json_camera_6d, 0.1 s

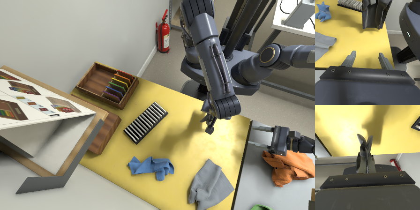R 252 29 685, 17 11 98, -92 -34 19, 3. L 443 142 682, -67 -6 74, 46 -81 36, 70. Base. Camera 801, -4 -42 -91
{"right": {"position": [0.252, 0.029, 0.685], "rotation": [-0.349, 0.936, -0.041, -0.922, -0.335, 0.193], "gripper": 0.003}, "left": {"position": [0.443, 0.142, 0.682], "rotation": [-0.576, -0.580, -0.576, 0.462, -0.812, 0.356], "gripper": 0.070}, "base": [0.000, 0.000, 0.000]}

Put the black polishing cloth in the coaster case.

{"right": {"position": [0.249, 0.028, 0.684], "rotation": [-0.341, 0.939, -0.042, -0.926, -0.328, 0.189], "gripper": 0.005}, "left": {"position": [0.443, 0.142, 0.682], "rotation": [-0.578, -0.579, -0.575, 0.461, -0.813, 0.356], "gripper": 0.070}, "base": [0.000, 0.000, 0.000]}
